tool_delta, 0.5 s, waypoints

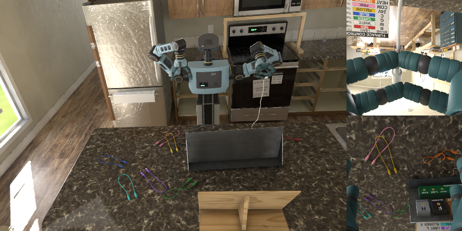R -2 696 1556, 0 100 0, 100 0 -7, 112, tips 19 -66 131, 19 66 131, -19 66 131, -19 -66 131. L 501 658 1353, 9 57 -81, 99 1 11, 0, tips 19 0 108, 19 -11 108, -19 -5 106, -19 4 106. Base. Camera 1146, -5 54 84, 100 8 0

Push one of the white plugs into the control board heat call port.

R500500500t500500500i500500500m500500500r500500500 L500500500500500500500t500487488i500519483m500516486r500485486 B500500500
